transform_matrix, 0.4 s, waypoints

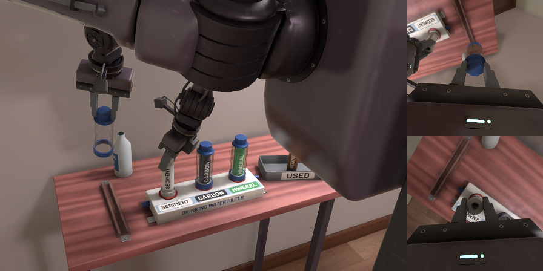R 521 132 140, 31 25 -92, 63 -78 0, 30. L 524 280 311, 32 4 -95, 38 91 17, 32. Base. Camera -275 414 696, 78 -38 -49, -42 -91 4
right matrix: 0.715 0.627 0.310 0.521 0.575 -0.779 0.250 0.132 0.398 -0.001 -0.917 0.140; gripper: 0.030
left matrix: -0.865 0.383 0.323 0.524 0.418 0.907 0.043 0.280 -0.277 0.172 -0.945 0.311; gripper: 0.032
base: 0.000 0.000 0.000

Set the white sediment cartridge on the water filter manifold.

right matrix: 0.717 0.626 0.308 0.521 0.574 -0.780 0.250 0.132 0.396 -0.002 -0.918 0.131; gripper: 0.000
left matrix: -0.867 0.384 0.318 0.526 0.418 0.908 0.042 0.281 -0.273 0.169 -0.947 0.311; gripper: 0.000
